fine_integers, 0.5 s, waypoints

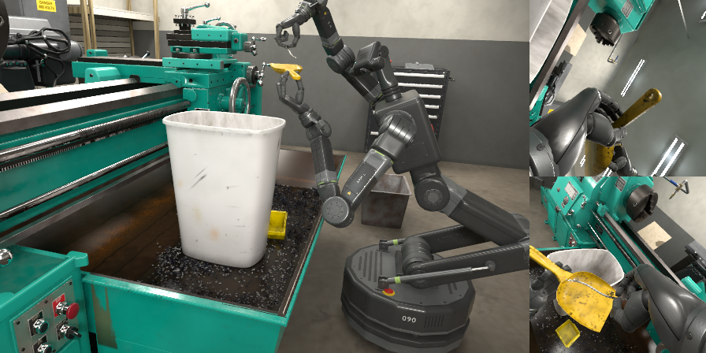R 565 63 1125, 4 14 -99, 82 55 11, 0, tips 17 36 107, 19 54 109, 7 44 65, -10 42 58, -22 41 53. L 505 209 1042, 8 -16 98, -92 -38 1, 18, tips 14 -29 125, 23 -61 126, 4 -63 125, -12 -60 121, -28 -58 109. Camera 205 1593 1141, 25 -91 -32, -96 -28 4
56472,6284,112498,-14511,-27428,-2198,0,1734,3601,10705,1876,5356,10865,661,4434,6548,-1027,4227,5848,-2179,4094,5294,50455,20880,104163,1813,-1005,19581,1807,1384,-2890,12473,2263,-6137,12608,385,-6257,12517,-1215,-5999,12077,-2797,-5837,10941

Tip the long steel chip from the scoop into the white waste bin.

57410,6979,108496,-12674,-26638,-701,26,1818,4018,10487,1974,4858,10564,658,4435,6538,-972,4182,5866,-2117,4070,5330,50484,20889,104151,1812,-994,19581,298,1884,-6290,11073,1961,-3981,11656,471,-5439,12183,-1215,-5699,11977,-2788,-5918,10942
